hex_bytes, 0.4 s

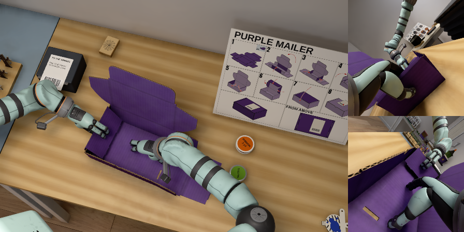R -94 1334 443, 1 100 7, -90 -2 43, 81, tips 13 -10 102, 17 89 104, 3 90 105. L -241 1294 498, 43 89 -18, -81 46 36, 26, tips 13 -21 104, 18 -59 105, 4 -60 105. Base. Camera 1346, -1 92 39, 100 1 0

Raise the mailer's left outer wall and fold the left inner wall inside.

8008008008008008001A080080080080080080080080080080383E86F4A780F7F7FF98067747D38058737E08008497F0800800800
